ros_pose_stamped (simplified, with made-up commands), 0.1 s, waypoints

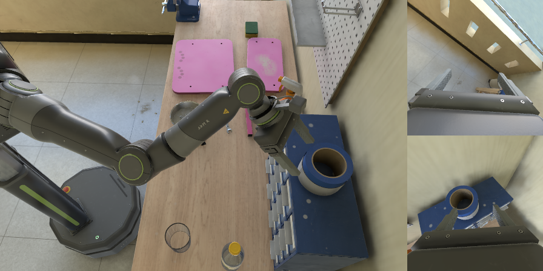R 517 -788 427, 24 -69 -69, -95 -32 0, 83. L 458 624 547, 48 49 -73, 88 -32 36, 110. Camera 161 -888 1002, 33 42 -84, 75 -66 -3
right_pose: {position: {x: 0.5166, y: -0.7876, z: 0.4272}, orientation: {x: 0.746, y: -0.535, z: 0.322, w: 0.230}}
right_gripper: {position: 0.0835}
left_pose: {position: {x: 0.4576, y: 0.6244, z: 0.5473}, orientation: {x: -0.725, y: -0.584, z: -0.364, w: 0.042}}
left_gripper: {position: 0.1100}

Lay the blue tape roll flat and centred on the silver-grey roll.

right_pose: {position: {x: 0.5035, y: -0.7461, z: 0.4373}, orientation: {x: 0.747, y: -0.536, z: 0.320, w: 0.229}}
right_gripper: {position: 0.1091}
left_pose: {position: {x: 0.4574, y: 0.6245, z: 0.5474}, orientation: {x: -0.725, y: -0.583, z: -0.364, w: 0.041}}
